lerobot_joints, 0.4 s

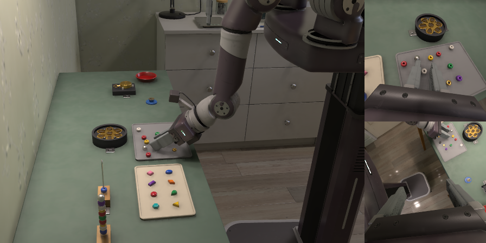R joints -13 -5 18 139 55 30 66, 280 -46 290, 6 43 -90, 98 -21 -4, 94. L joints 16 37 82 58 142 47 4, 484 203 22, 72 -27 -64, -34 -94 1, 23. Torso joints 828. Base. Camera 503 1166 582, -8 -89 -46, -100 7 3
{"right_j1.pos": -12.7, "right_j2.pos": -4.9, "right_j3.pos": 18.0, "right_j4.pos": 139.4, "right_j5.pos": 55.4, "right_j6.pos": 29.7, "right_j7.pos": 65.5, "right_grip.pos": 100, "left_j1.pos": 15.7, "left_j2.pos": 36.6, "left_j3.pos": 81.5, "left_j4.pos": 57.7, "left_j5.pos": 141.6, "left_j6.pos": 47.0, "left_j7.pos": 3.8, "left_grip.pos": 24, "t1.pos": 828.1, "forward.pos": 0.0, "left.pos": 0.0, "turn_left.pos": 0.0}

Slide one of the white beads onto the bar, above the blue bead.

{"right_j1.pos": -12.7, "right_j2.pos": -4.9, "right_j3.pos": 18.0, "right_j4.pos": 139.4, "right_j5.pos": 55.4, "right_j6.pos": 29.7, "right_j7.pos": 65.5, "right_grip.pos": 100, "left_j1.pos": 15.6, "left_j2.pos": 36.6, "left_j3.pos": 81.5, "left_j4.pos": 57.7, "left_j5.pos": 141.6, "left_j6.pos": 46.9, "left_j7.pos": 3.9, "left_grip.pos": 0, "t1.pos": 828.2, "forward.pos": 0.0, "left.pos": 0.0, "turn_left.pos": 0.0}
